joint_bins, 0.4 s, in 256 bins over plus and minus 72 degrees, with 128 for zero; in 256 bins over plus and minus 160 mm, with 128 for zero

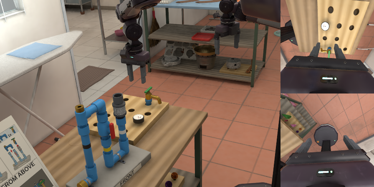R joints -4 3 -29 113 0 -108 29, 371 -57 1014, 0 0 -100, 0 -100 0, 110. L joints 59 85 -83 103 -67 -8 45, 364 443 1010, 0 0 -100, 88 48 0, 48. Torso joints 931. Base. Camera -760 1041 1588, 79 -42 -45, -51 -86 -8

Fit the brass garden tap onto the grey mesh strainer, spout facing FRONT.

128 128 128 128 128 128 128 255 132 100 119 113 130 121 141 111 128 128 128 128
